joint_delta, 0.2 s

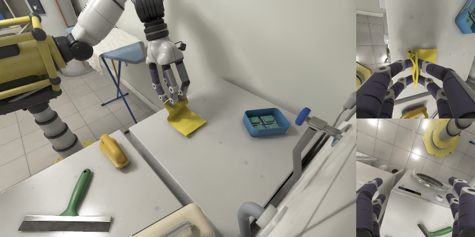R joints 111 33 -80 108 -68 104 141, 568 -163 964, 0 0 -100, -48 88 0, 202, tips 30 -117 235, 29 116 235, -29 116 235, -29 -116 235. L joints -9 131 14 109 -63 62 35, 672 589 946, 32 3 -95, 94 13 32, 1, tips 29 11 235, 29 -15 235, -29 -14 235, -29 14 235. Torso joints 402. Camera 1189 292 1396, -62 37 -69, 54 84 -4

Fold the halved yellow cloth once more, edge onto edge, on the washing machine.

R499502501501500498499500m500500500 L413539546399566555445499t500475487i500537481m500536481r500464481
